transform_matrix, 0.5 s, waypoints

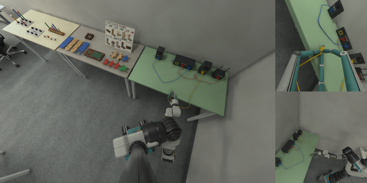R 367 -530 12, 80 -37 -47, -16 -89 44, 8, tips 0 -9 198, 10 7 199, -7 7 199. Base. Camera 41 -22 1100, 38 -11 -92, -28 -96 0
matrix: 0.578 -0.158 0.801 0.367 0.276 -0.886 -0.374 -0.530 0.768 0.437 -0.468 0.012; gripper: 0.008; thumb: 0.000 -0.009 0.198; index: 0.010 0.007 0.199; middle: -0.007 0.007 0.199
base: 0.000 0.000 0.000

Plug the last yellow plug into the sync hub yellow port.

matrix: 0.584 -0.155 0.797 0.366 0.274 -0.886 -0.373 -0.530 0.764 0.436 -0.475 0.009; gripper: 0.000; thumb: 0.000 -0.002 0.196; index: -0.003 -0.001 0.194; middle: 0.003 -0.002 0.194
